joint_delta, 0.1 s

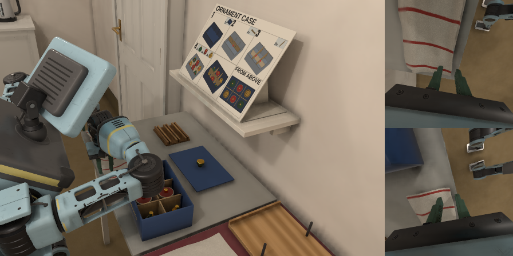R joints 135 1 -85 107 -82 92 17, 371 75 822, 1 1 -100, -100 2 -1, 30. L joints 17 92 32 131 99 -97 -48, 372 399 821, 0 0 -100, -100 1 0, 30. Torso joints 230. Base. Camera 196 -871 1587, 42 74 -52, 89 -46 7

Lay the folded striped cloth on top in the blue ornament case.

R533526544511545538475500 L534536528483565477537500 B500500500
